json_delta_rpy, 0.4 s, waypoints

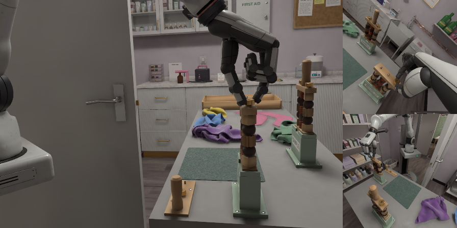R 497 -531 1084, 3 -2 -100, 77 -64 4, 6, tips 16 47 176, 28 85 177, 9 64 98, -14 60 88, -31 58 79. Base. Camera -71 -904 1187, 65 74 -20, 74 -67 -5

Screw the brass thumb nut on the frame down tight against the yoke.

{"arm": {"position": {"x": -0.1, "y": 0.0, "z": 0.2}, "grip": 0.08, "thumb": {"thumb_x": 6.0, "thumb_y": -4.6, "thumb_z": 0.1}, "index": {"index_x": -4.9, "index_y": 4.2, "index_z": 0.3}, "middle": {"middle_x": 0.0, "middle_y": -0.1, "middle_z": 0.0}, "ring": {"ring_x": -0.1, "ring_y": 0.0, "ring_z": 0.2}, "little": {"little_x": 0.4, "little_y": 0.0, "little_z": -0.1}}, "base": {"forward": -0.1, "left": 0.0, "turn_left": 0.0}}
